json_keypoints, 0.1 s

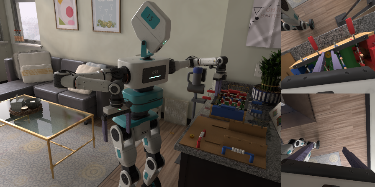R 287 -389 78, 0 0 -100, 0 -100 0, 128. L 304 527 110, 0 0 -100, -10 99 0, 25. Base. Camera 1098 -936 655, -71 62 -34, 65 76 2
{"right": {"points": [287.3, -389.0, 197.9, 287.2, -315.0, 77.9, 287.3, -463.0, 78.0]}, "left": {"points": [303.6, 527.0, 230.2, 301.4, 549.8, 110.3, 306.1, 504.9, 110.2]}, "base": [0.0, 0.0, 0.000]}

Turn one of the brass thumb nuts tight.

{"right": {"points": [287.3, -389.0, 198.0, 287.3, -315.0, 77.9, 287.3, -463.0, 78.0]}, "left": {"points": [303.2, 526.3, 230.3, 300.5, 554.1, 110.4, 306.2, 499.2, 110.2]}}
